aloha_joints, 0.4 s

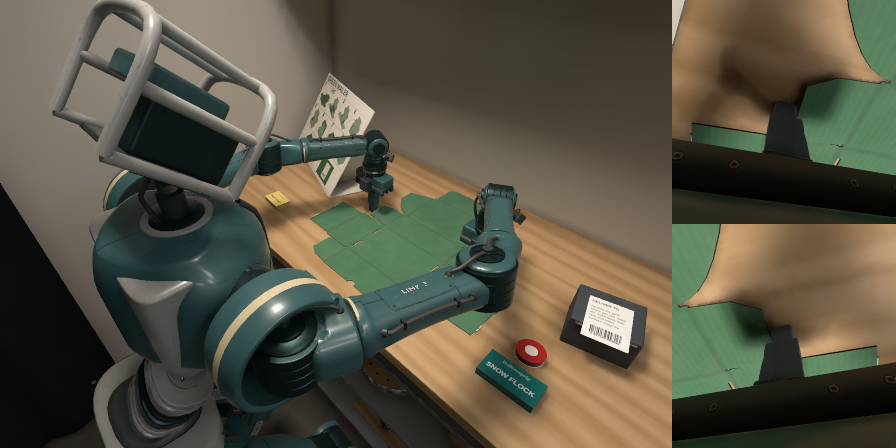R joints 90 21 -100 51 -84 82 -149, 614 -196 12, -1 -1 -100, -2 -100 1, 0. L joints 83 18 -84 47 82 -89 29, 620 175 12, 0 0 -100, -1 -100 0, 0. Torso joints 253. Base. Camera -88 -502 687, 51 62 -60, 76 -65 -3
[1.442, 0.308, -1.458, 0.828, 1.429, -1.545, 0.504, 0.00, 1.563, 0.371, -1.752, 0.891, -1.462, 1.431, -2.605, 0.00, 0.253, 0.000, 0.000, 0.000]

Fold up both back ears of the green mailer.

[1.418, 0.418, -1.405, 0.967, 1.507, -1.435, 0.526, 0.00, 1.537, 0.429, -1.668, 0.902, -1.374, 1.394, -2.666, 0.00, 0.254, 0.000, 0.000, 0.000]
